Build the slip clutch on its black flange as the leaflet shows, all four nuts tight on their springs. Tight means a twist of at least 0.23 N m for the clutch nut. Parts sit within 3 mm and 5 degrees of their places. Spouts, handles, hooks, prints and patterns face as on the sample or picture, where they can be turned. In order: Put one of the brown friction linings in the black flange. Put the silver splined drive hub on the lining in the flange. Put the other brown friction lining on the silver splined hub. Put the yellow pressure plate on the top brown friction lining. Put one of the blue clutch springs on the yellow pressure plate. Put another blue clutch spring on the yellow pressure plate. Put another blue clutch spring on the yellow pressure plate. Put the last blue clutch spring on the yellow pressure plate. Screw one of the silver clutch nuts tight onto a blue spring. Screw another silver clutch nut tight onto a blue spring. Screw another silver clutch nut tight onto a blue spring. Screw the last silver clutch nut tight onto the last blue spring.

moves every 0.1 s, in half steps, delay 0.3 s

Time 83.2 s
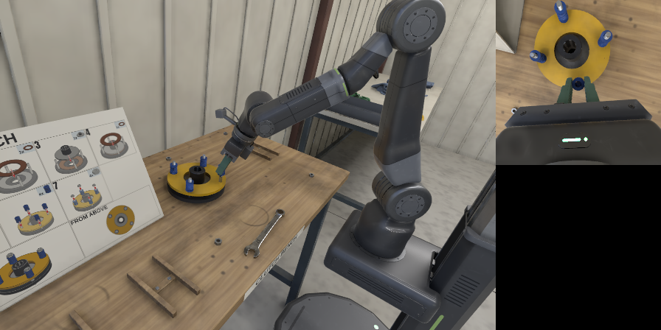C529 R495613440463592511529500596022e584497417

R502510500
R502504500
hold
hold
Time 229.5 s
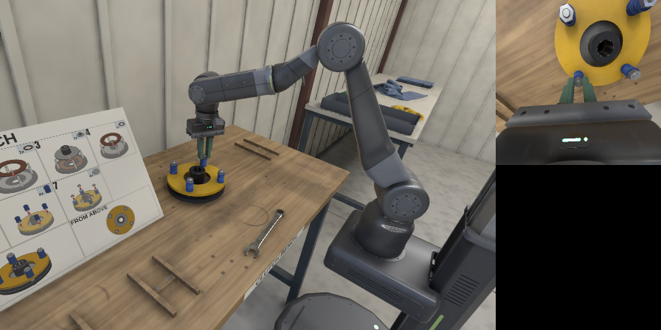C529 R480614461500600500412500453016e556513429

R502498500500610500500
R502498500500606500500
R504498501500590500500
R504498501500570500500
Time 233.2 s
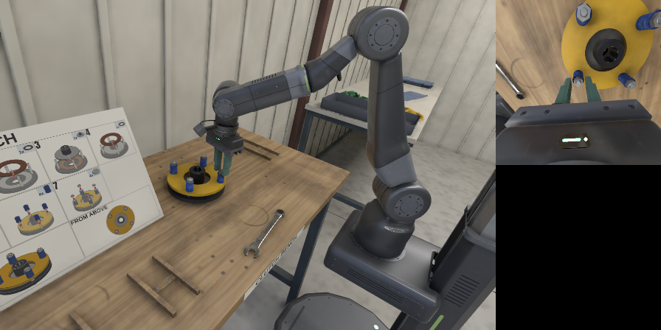C529 R496613440500600500428500569026e570503419

hold
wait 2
R502498500500510500500
R502498500500520500500
R502498500500530502500
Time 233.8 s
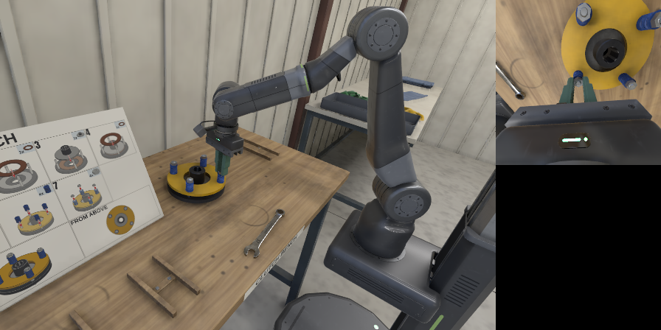C529 R496614440500600500428500569016e570504419

R502498500500534502500
R502498500500530500500
R502498500500524500500
hold
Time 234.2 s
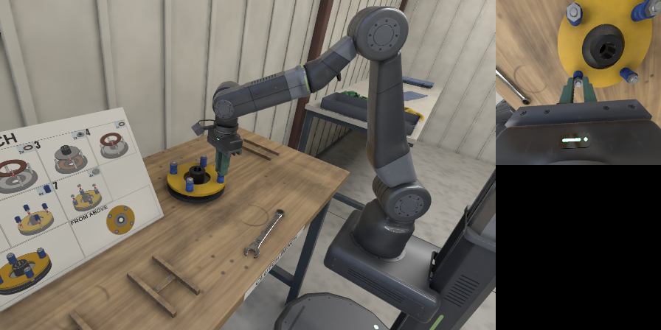C529 R496614440500600500439500579016e570504419

hold
R502498500500504500500
hold
R502498500500504500511
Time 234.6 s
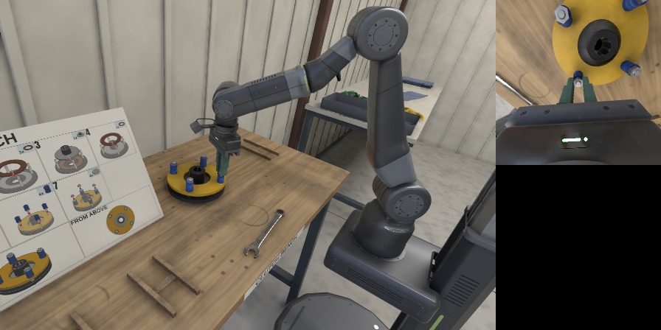C529 R496614440500600500450500586016e570504419

hold
hold
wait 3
R504498501
R504488501
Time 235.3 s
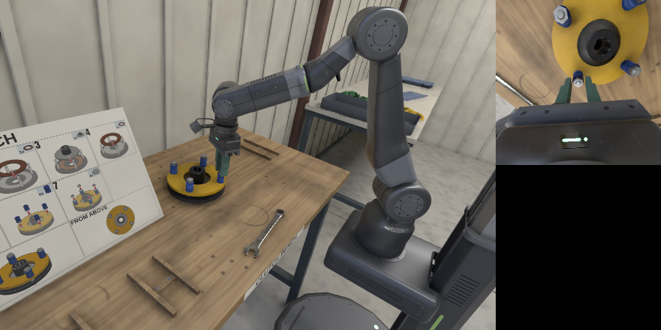C529 R496614440500600500450500587026e570504419

R506472499
R519454497
R534440491500500502533
R555428487
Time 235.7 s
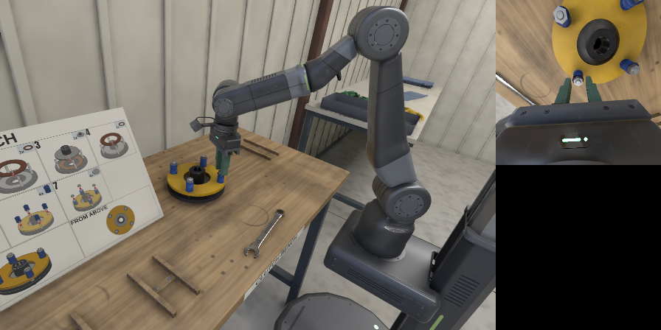C529 R496613440500600500451500587027e570503419

R569420485
R569422485
R563432488
R552448490
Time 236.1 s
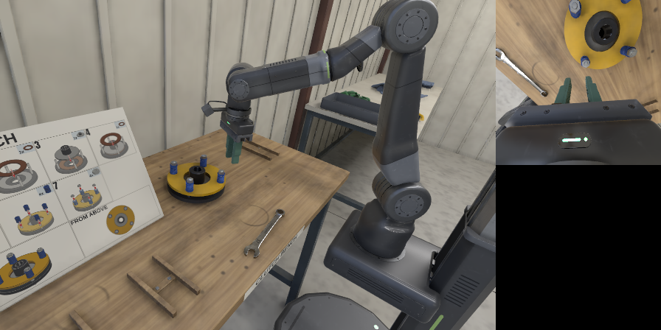C529 R505598437499600500451500587027e582498418

R542462491
R528482492
R517496497
hold
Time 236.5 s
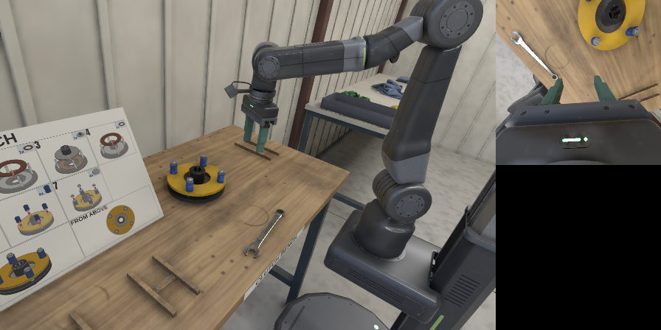C529 R517585435499600500451500587060e600493417

hold
hold
hold
hold
R500502500
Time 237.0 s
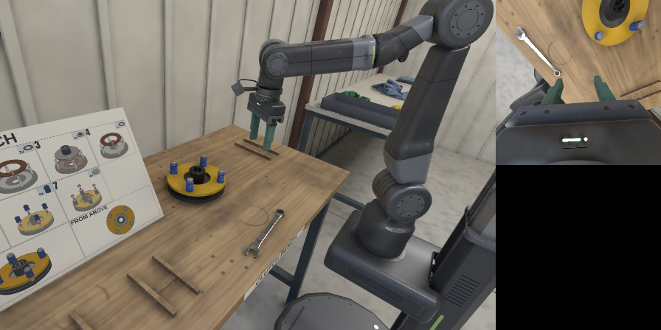C529 R520583434500600500451500587060e605492416

hold
hold
hold
hold
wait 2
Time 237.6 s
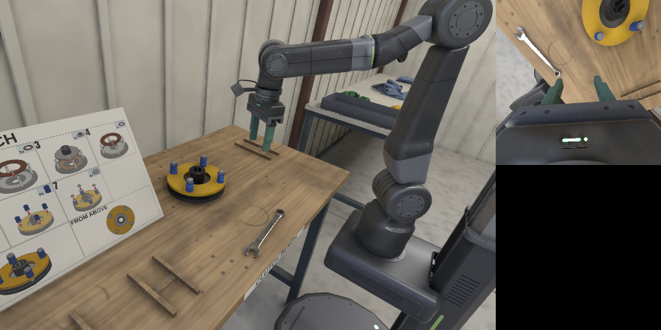C529 R520584434500600500451500587060e605492416

hold
hold
hold
hold
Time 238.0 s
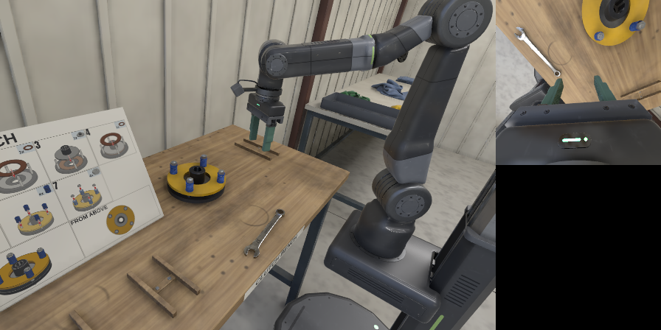C529 R520584434500600500451500587060e605492416

hold
hold
hold
hold
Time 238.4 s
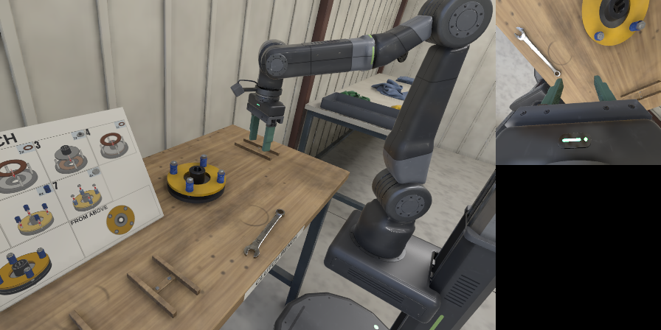C529 R520584434500600500451500587060e605492416

done
